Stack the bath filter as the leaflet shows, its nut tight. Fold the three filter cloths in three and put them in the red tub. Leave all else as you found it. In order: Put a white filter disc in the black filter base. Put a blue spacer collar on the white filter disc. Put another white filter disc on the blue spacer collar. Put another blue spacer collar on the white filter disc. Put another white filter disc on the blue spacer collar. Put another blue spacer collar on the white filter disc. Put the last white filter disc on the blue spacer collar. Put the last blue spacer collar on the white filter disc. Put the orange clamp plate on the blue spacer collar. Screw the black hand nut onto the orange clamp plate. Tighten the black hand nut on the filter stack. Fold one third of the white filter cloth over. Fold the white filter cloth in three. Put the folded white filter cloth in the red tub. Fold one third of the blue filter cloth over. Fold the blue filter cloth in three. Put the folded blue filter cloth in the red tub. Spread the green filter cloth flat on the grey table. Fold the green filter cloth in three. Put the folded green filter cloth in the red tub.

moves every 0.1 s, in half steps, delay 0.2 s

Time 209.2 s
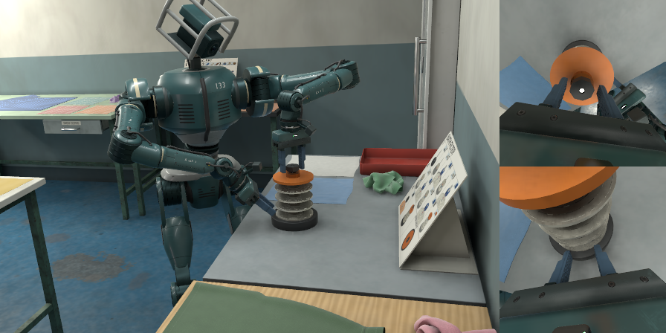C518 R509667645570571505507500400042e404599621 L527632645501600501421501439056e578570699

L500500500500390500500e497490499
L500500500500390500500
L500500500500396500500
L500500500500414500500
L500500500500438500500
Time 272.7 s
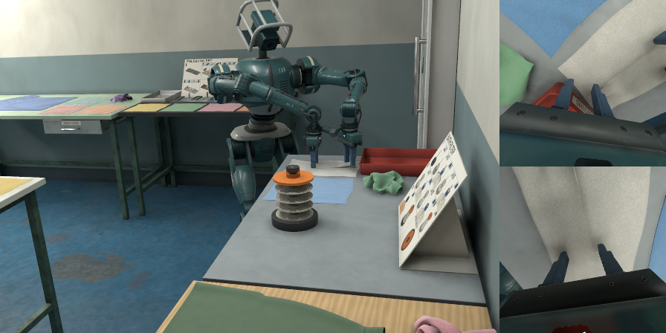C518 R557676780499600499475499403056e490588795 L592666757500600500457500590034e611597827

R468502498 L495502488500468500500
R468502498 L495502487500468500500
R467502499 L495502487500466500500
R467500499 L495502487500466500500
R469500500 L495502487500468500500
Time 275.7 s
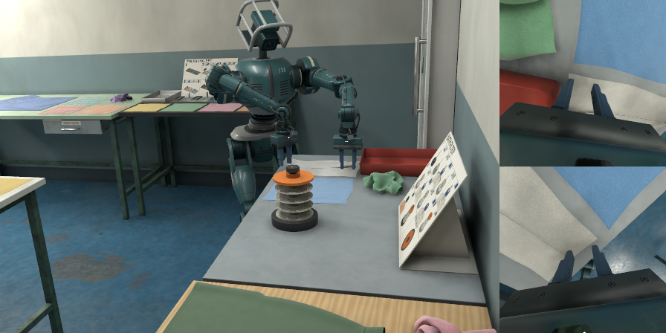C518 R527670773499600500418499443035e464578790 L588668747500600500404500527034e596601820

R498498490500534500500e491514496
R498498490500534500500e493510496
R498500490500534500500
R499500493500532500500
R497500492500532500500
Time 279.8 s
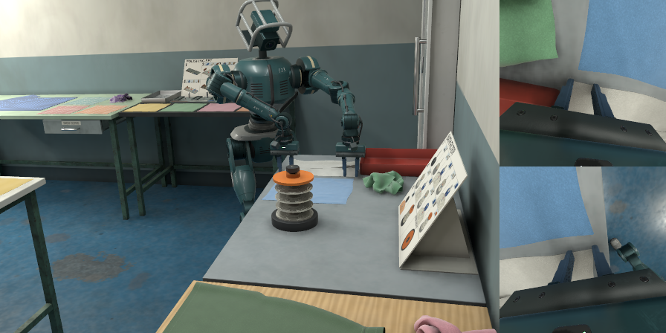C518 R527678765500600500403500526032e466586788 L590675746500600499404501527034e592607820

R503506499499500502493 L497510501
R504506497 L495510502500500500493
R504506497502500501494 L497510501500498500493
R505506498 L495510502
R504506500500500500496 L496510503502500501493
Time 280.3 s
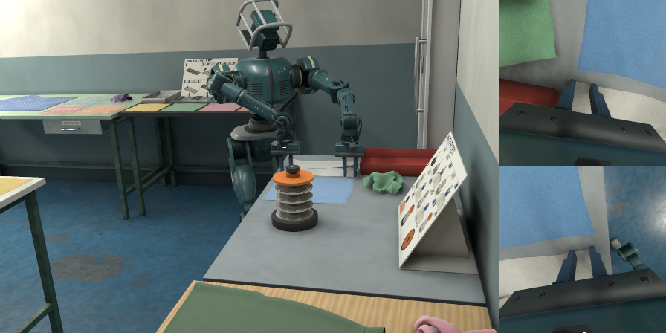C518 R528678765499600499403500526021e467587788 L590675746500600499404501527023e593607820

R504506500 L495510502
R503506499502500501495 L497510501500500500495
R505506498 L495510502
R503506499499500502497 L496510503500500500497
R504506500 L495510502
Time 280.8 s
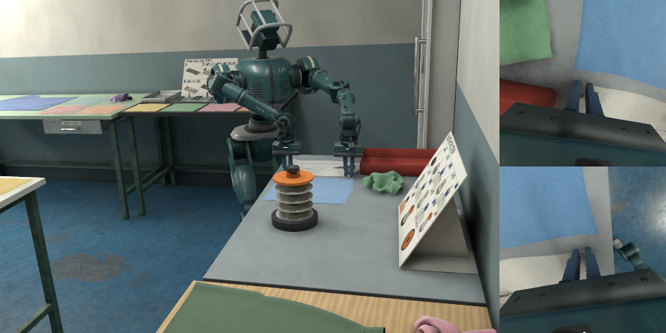C518 R529678765500600500403500526011e468587788 L588675746500600499404500526010e593607820

R503506499502500501497 L496510503500500500497
R503506499502500501500 L495510502
R504506497 L496510503
R503506499
L497510501502500501497
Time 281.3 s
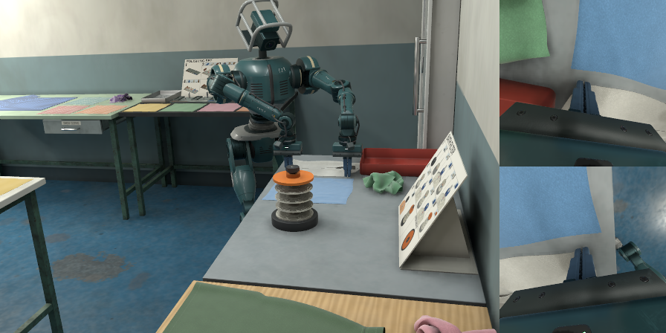C518 R530678764499600500403500526002e469587789 L587675746500600498404501526002e594606820

R500506500500500500504 L499510502502500501504
hold
hold
hold
hold
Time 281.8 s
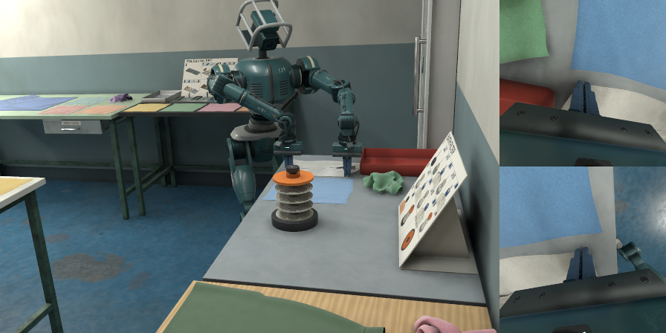C518 R530678764499600499403500526002e469588789 L587675746500600499404500526002e594606820

R499500502 L499504502
R501494503 L500496504
R502482505 L502484505e514480503
R503468508499500502500 L504470506
R503464512496500503500e504466506 L505464509497500501500
R505466516492500503500 L506466514493500501500
R507470521489500504500 L509468522488500503500
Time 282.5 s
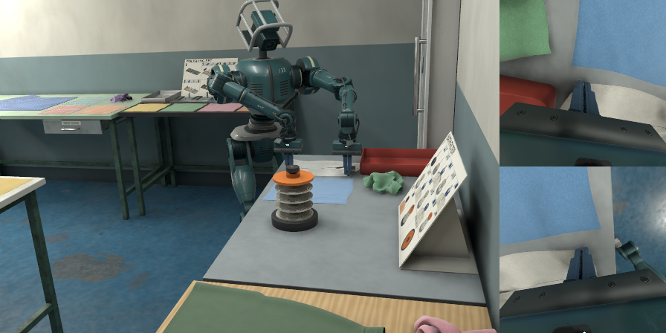C518 R531673766499600499403499526002e468583789 L587671747500600499404500527002e599601821

R507474526488500503500 L507472526487500505500
R508478529485500504500 L507476530487500505500
R509482531485500504500 L509480531487500505500
R508486533487500505500 L510484534487500505500
R509488536487498505500 L511488537487500505500
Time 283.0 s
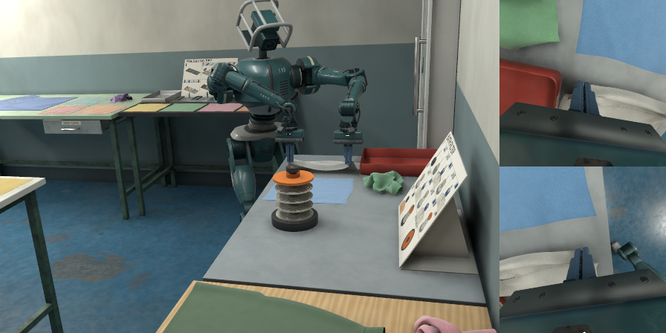C518 R533666772496599488403499526002e471574792 L589664754498599488404501527002e616594831

R509490536487500505500 L511490537487500505500
R509492536488500503500e531470519 L511492537487500505500
R509496536488500503500 L509496536488500503500
R511498537488500503500 L509498536488500503500
R511502537487500505500 L511500537487500505500e536496549
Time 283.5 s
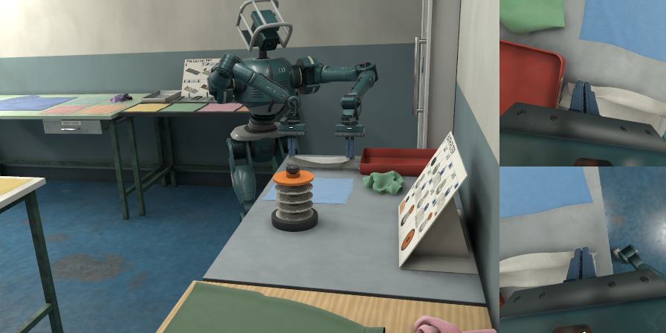C518 R535663781493597476403499526002e478566797 L592661763494597475404501526002e629592844

R511502537485500504500 L510504538487500505500e534494550
R508506537485500504500 L510506538487500505500e530500548
R507508535485500504500e533504514 L509508536487500505500e530510548
R508512533487500505500e531518504 L510512534487500505500
R509516531485500504500e531528500 L509518531485500504500
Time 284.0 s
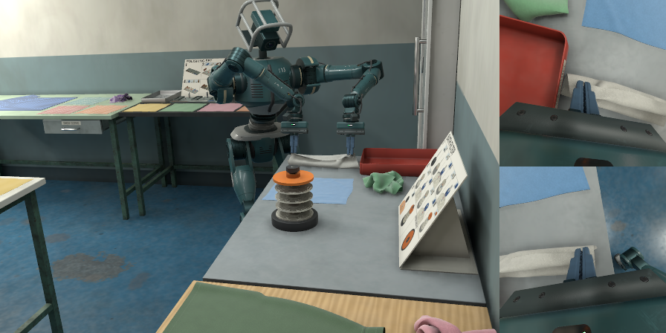C518 R537664790490593464403499526002e488564802 L595662773491593464403501526002e638592857

R508520529483500503500e533534501 L508522529484502505500
R506524525482500505500e533542501 L507526526482502505500
R505528518484500506500e530546499 L506528519484500506500
R503528512485500504500e526548497 L505528513485500504500
R504522506488500503500e519538498 L501522507489500504500
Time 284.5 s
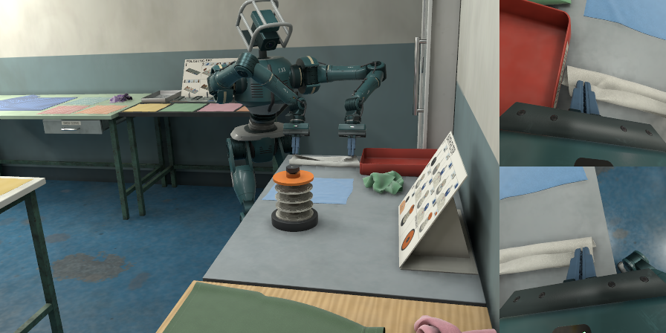C518 R539669798486586451403499526002e496573802 L597667780487586451404501527002e643596868

R501516503e510526498 L500516504492500503500
R499508502497500501500e502516496
hold
L500500500
hold
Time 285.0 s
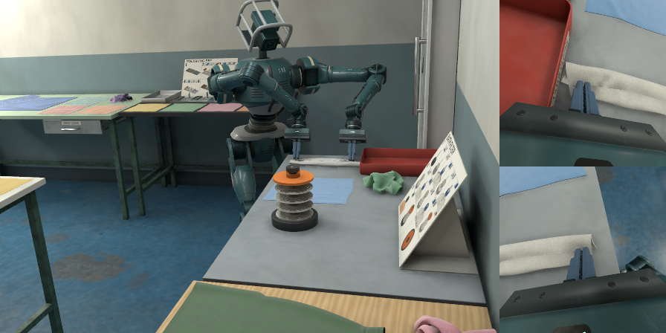C518 R540673799485582444403500526002e499579801 L598672782485582444404500527002e644599871

hold
R500500500500500500538 L500500500500500500538
hold
hold
hold
hold
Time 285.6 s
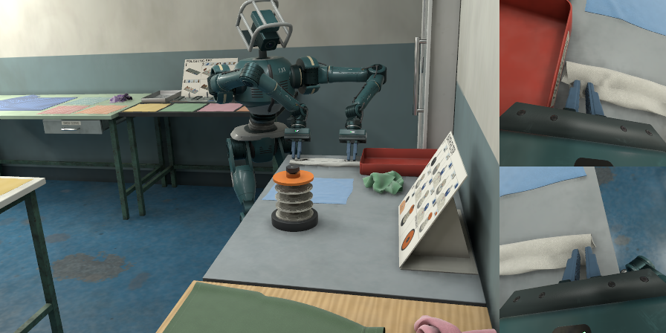C518 R540673799485582444403500526021e499579801 L598672782485582444404500527021e644599871

hold
hold
R501498503e497506496 L501496503
R502496505e493512492 L502494505
R502490510502500501500e489512490 L503490508501500498500
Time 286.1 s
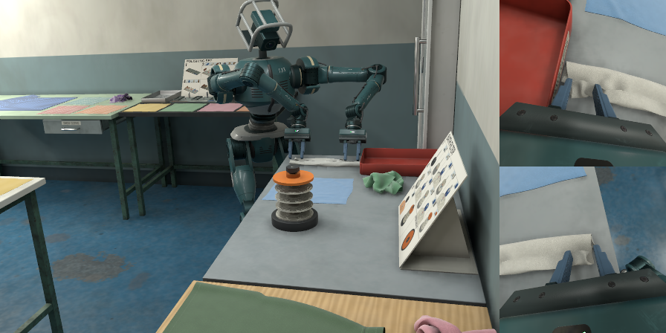C518 R540673799485582444403500526040e499580801 L598672782485582444404500527040e644599871

R500484509504500500500e487504491 L502486510505500498500
R498482504511500496500e472498484 L503482504511500496500
R494482495518500495500e459492480 L500482496518500495500
R491484487525500494500 L497484488526500493500
R487484480529500492500 L495484482530500493500
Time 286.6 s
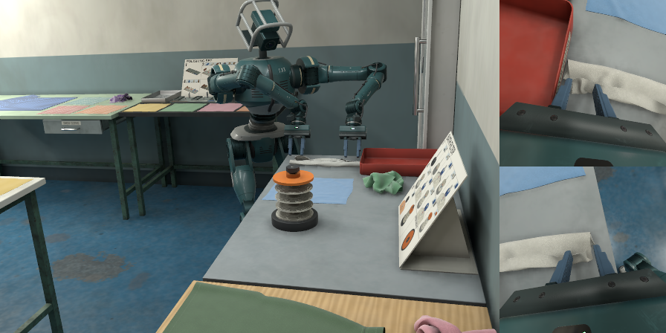C518 R540670801486585449403500526040e495581798 L598668783486585449404501527040e644597872

R486482478531500491500 L494484479533500492500
R486482480533500492500 L494484479533500492500
R486482480533500492500 L496482480532500489500
R487484480533500492500 L496480480531500491500
R487482480531500491500 L495482482531500491500
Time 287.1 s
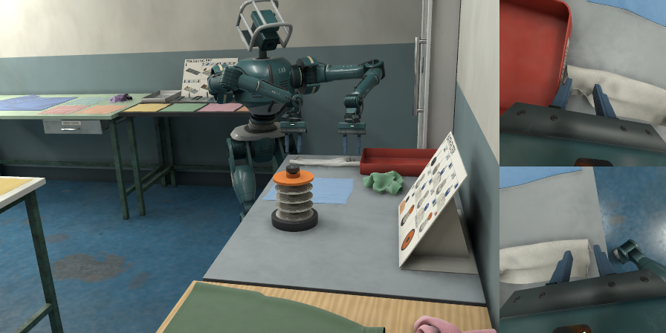C518 R537665796492596474403499526040e478580792 L597664779493596474404500527040e638591858

R488484483529500492500 L495484482529500492500
R491488487522500495500e469506496 L497488488521500493500
R493492492514500498500 L497492492513500495500
R497494496507500499500 L499496497507500499500
hold
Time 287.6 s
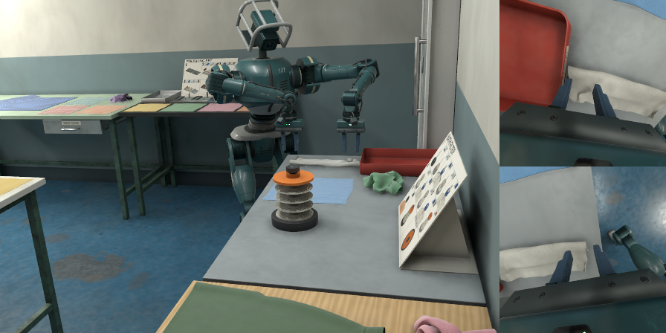C518 R534661792499600499403499526040e463583789 L596659775500600498404501527040e627588842

hold
hold
R504504506500500500493 L504506506500500500493
R511510514 L506510514
R520518528500500500494 L511518528500500500496e515496519
R526524537 L512524539e524500529
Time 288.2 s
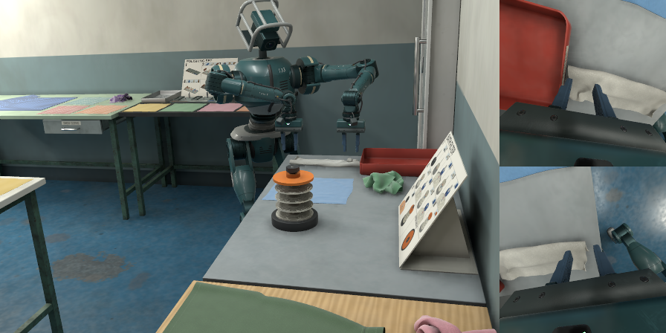C518 R534661793499600500403499526033e464584789 L596660775500600500404500527033e627589842

R532528544 L516528545e526504533
R534528548 L516532548
R534530548 L517532548
R533530547 L514532545
R527530540 L511530537
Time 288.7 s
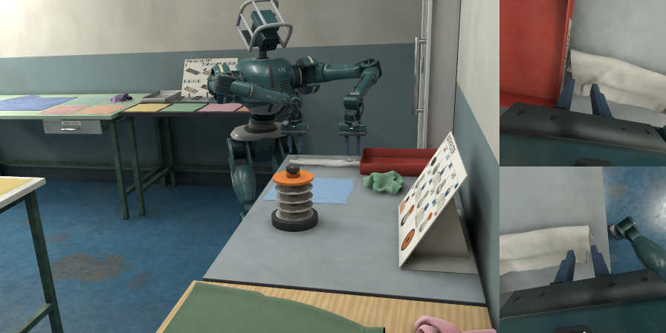C518 R542668803499600500403499526030e474588789 L600667786500600500404500527030e634590851

R521528530 L509530527
R514528518 L505526513
R506524510 L502522505
R501520503 L500516500
R500514500 L500512500
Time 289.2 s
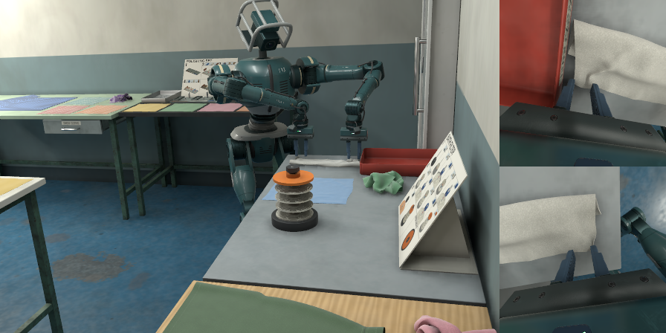C518 R547676811499600500403499526030e481592791 L602674793500600500404500527030e636593854

R501510498 L500508500
L500506500
R500504500
hold
hold
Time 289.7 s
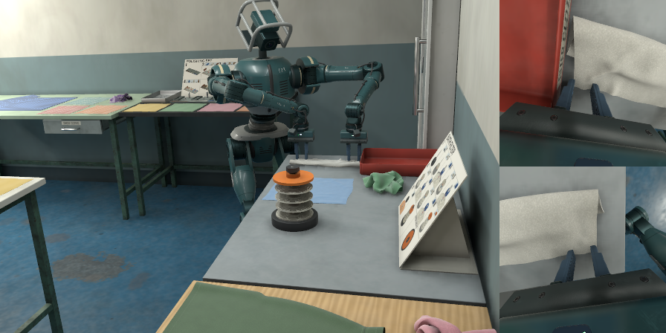C518 R548678812499600500403500526030e482594791 L602676793500600500404500527030e636593854

R501504498500500500495 L499506502500500500494
R503504499 L497506501
R503504499500500500493 L496506500500500500493
R503504499 L496506503500500500493
R504504497500500500495 L496506503
R505504498 L496506503502498501493
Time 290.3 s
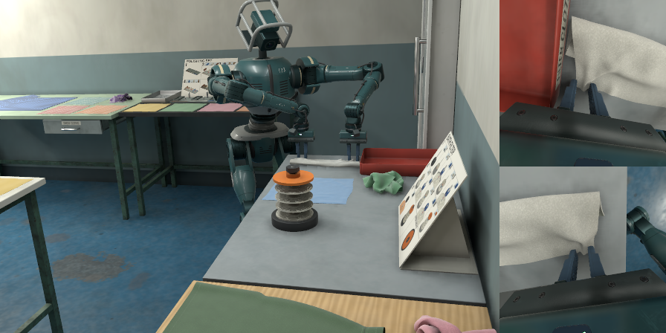C518 R548678811500600499403500526020e482594791 L602676793500600499404501527018e636593854

R504504500500500500496
R504504500500500500494 L497506501501500498497
R503504499502500501497 L495506502
R503504499502500501497 L496506503500500500497
R503504499 L496506503502500501500
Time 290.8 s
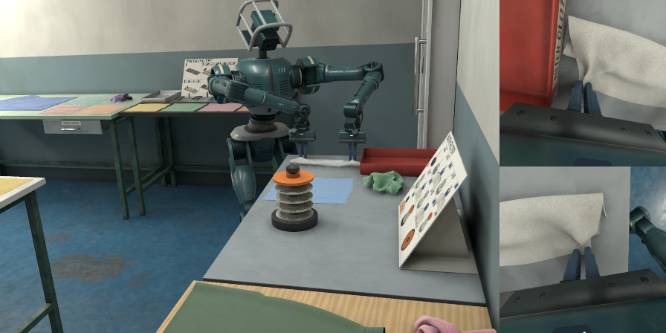C518 R549678811499600499403500526008e483594791 L601676793501600499404501527006e636593854

R504506497500500500497
hold
L500506500500500500497
hold
hold
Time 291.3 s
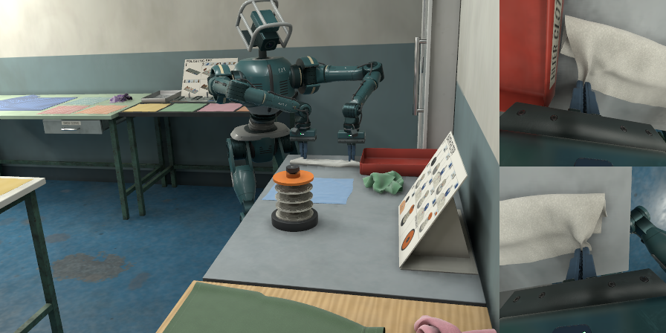C518 R550677811499600499403499526003e483594791 L600676794501600499404501527002e636593854

R500510500500500500504 L500506500502500501504
hold
R499506497 L500504500
R499502497 L501498498
R499492493 L500488496
R498480490500500500504e492484498 L498474490
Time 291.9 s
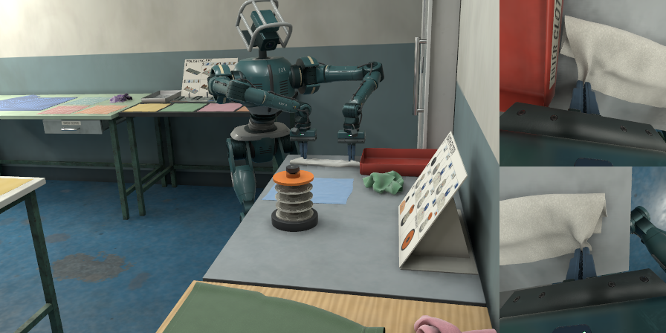C518 R550677811499600499403499526003e484594791 L600676794501600499404501527002e636593853

R495470488e487474498 L497464488
R495466487 L496462485e495480496
R495466482 L494464479e492482489
R494468477 L492468471e486482480
R492472471 L491474464
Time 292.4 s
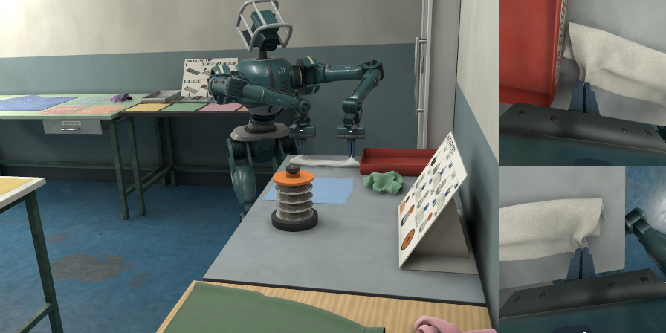C518 R549671808499600499403500526002e481589791 L600668791500600500404501527002e635590852

R491474464 L489474459
R491478460 L488474456
R488480461 L488476456
R489480459 L489482454
R489482459 L488490456
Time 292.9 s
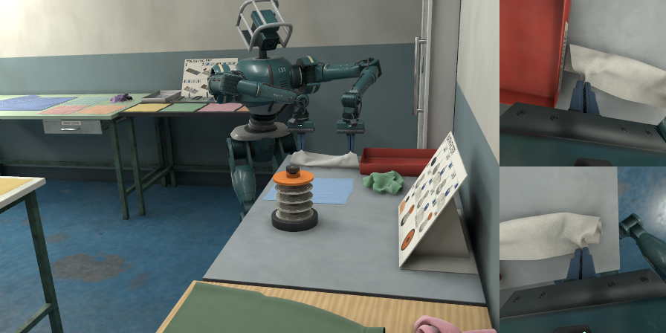C518 R547664799499600499403499526002e476586790 L597661781500600500404500527002e629588845

R489488459 L488498456
R489496459 L488508456
R490506462 L488514456
R490512462 L487516458
R488514461 L489516459
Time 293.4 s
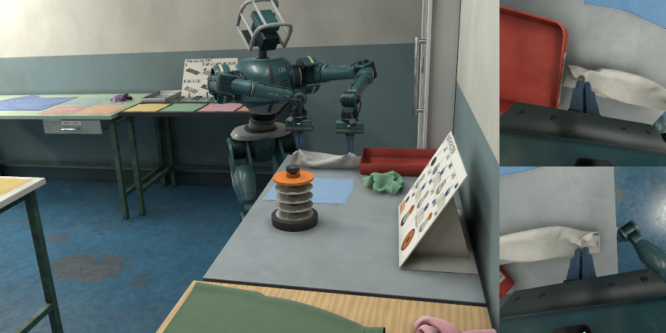C518 R544661789499600499403499526002e471586789 L594660769500600500404500527002e621590836

R488516461 L490516462
R490514462 L492514467e468508475
R491514464 L494510477
R492512471 L498504486
R494508479
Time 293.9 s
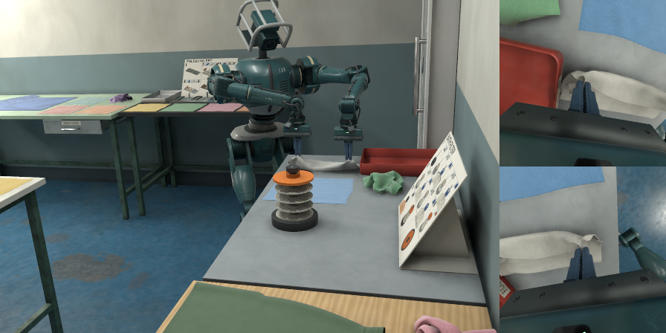C518 R541664779499600499403499526002e469590788 L591664760500600500404500527002e613593829

R497504488
hold
hold
R500500500
hold
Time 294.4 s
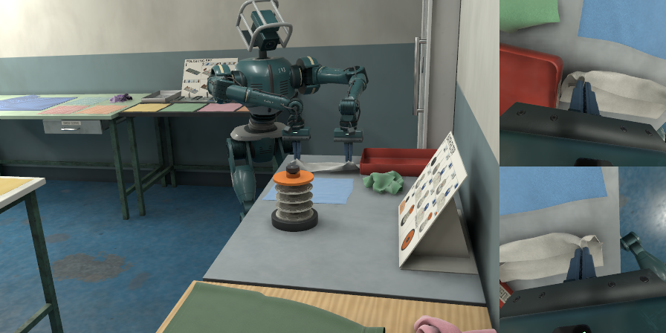C518 R540666775499600499403499526002e469591788 L591664759500600500404501527002e612593829

hold
R501500503 L501500503
R502500510e502494501 L503500508
R503502517e502494501 L506502516
R505502522e502496501 L509502522
R505504527e502496501 L510504525
R506504529e506498501 L511504528
R506506529e506500501 L510506529
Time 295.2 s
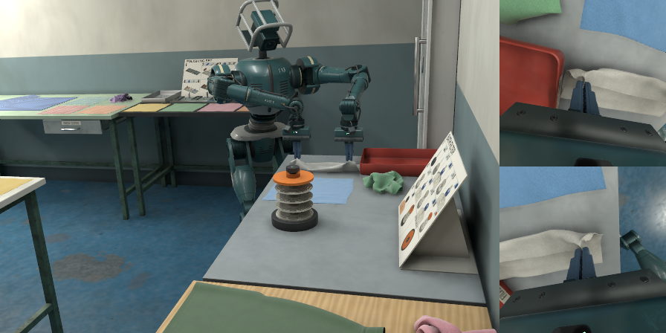C518 R541667779499600499403499526002e470590788 L592665763500600499404501527002e617592832

R506506529e506500501 L510508529
R505508527e506500501 L509510527
R505512527e506502501 L509510527
R505516527 L510514525
R504516524 L509516522
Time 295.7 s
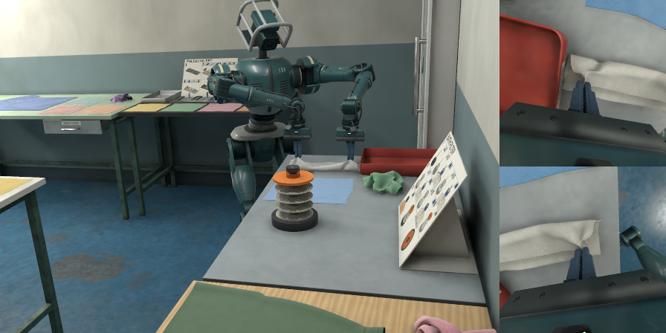C518 R542669787499600499403499526002e471590789 L595667770501600500404501527002e622592837

R504518520 L506520519
R502520514 L504520515
R502518510 L502518510
R500512504 L502512505
R502506501 L502506501
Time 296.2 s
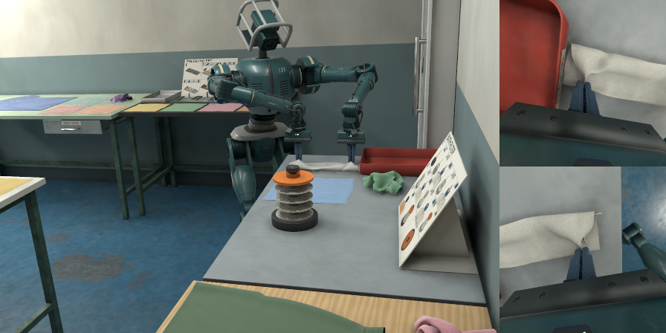C518 R543673791499600499403499526002e473592789 L597671774500600500404500527002e625593840

hold
R500500500
hold
L500500500
R501502503 L501502503
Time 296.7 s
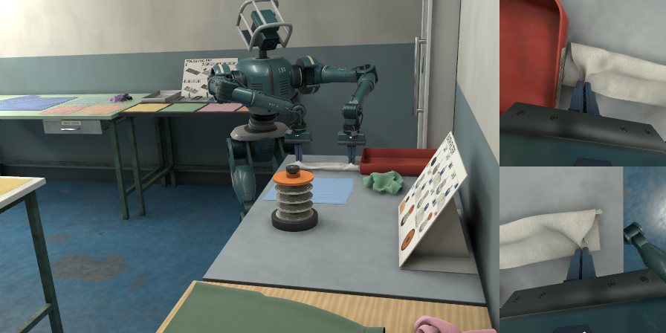C518 R543674792499600499403499526002e473593789 L597672775500600500404500527002e625594840

R502504505500500500532 L502504505500500500528
R499504506
R496500505 L499500502
L497500501
hold
R500496500 L500496500
